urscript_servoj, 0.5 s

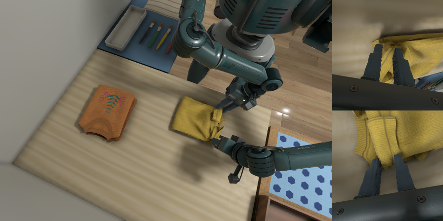R joints 80 -23 -112 90 -112 100 99, 292 107 41, 40 -32 -86, 23 -87 43, 22. L joints 73 50 -95 94 -72 64 -134, 428 167 39, -19 -46 -87, 25 -88 41, 18. Torso joints 398. Base. Camera 659 84 684, -31 -22 -93, -61 79 1
servoj([1.3893, -0.4068, -1.9612, 1.5748, -1.9607, 1.7446, 1.7261]) # right
rq_move(204) # right
servoj([1.2791, 0.8768, -1.6577, 1.6362, -1.2507, 1.1113, -2.3349]) # left
rq_move(213) # left
set_torso([0.398])
set_base([0.000, 0.000, 0.0000])

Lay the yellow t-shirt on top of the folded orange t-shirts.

servoj([1.3886, -0.3921, -1.9482, 1.5924, -1.9727, 1.7202, 1.7358]) # right
rq_move(190) # right
servoj([1.2962, 0.8766, -1.6702, 1.6469, -1.2752, 1.1283, -2.3033]) # left
rq_move(195) # left
set_base([0.000, 0.000, 0.0003])
